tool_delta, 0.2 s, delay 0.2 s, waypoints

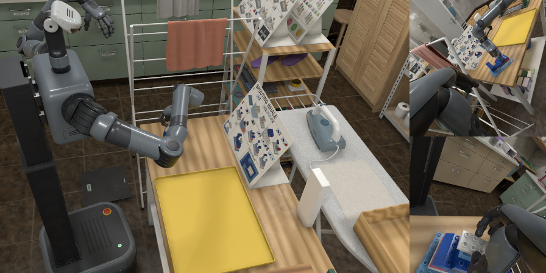R -72 1215 1360, 2 100 -2, -89 2 45, 14, tips 16 25 108, 26 66 110, 6 45 64, -14 42 57. L -435 925 1672, 0 100 0, -93 0 38, 96, tips 17 13 122, 29 -106 123, 6 -107 125, -18 -107 121. Base. Camera 2129, 5 68 73, 100 -7 0

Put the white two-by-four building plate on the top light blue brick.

R500501506500500500486t502512495i499489495m500499501r500499501 L500500500 B500500500
